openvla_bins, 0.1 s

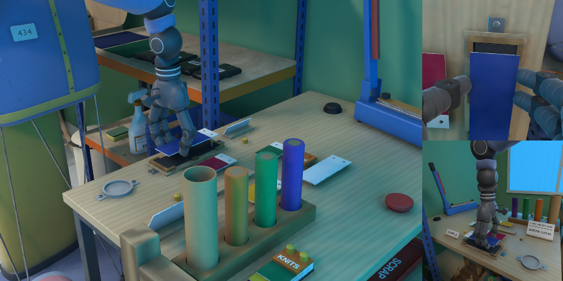R -94 8 1233, 4 89 45, -68 -30 66, 51, tips 0 -37 176, 15 37 178, -15 36 178. Camera 603, -2 -90 -44

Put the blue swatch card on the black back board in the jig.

128 130 128 128 128 128 61 128 128 128 128 128 128 128 128 128
